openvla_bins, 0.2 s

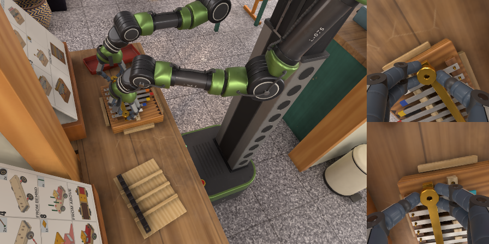R -279 -177 976, -12 58 81, 95 -17 26, 19, tips 0 -18 144, 12 18 146, -12 18 146. L -209 -32 882, -12 58 81, -97 -26 4, 19, tips 0 19 145, 12 -17 147, -12 -17 146. Base. Camera 808, 12 -58 -81

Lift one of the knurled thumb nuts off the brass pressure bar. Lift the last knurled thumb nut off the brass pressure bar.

128 127 127 128 128 128 9 128 128 128 128 128 128 128 128 128 128 127 127 128 128 127 8 128 128 128 128 128 128 128 128 128 128 128 128
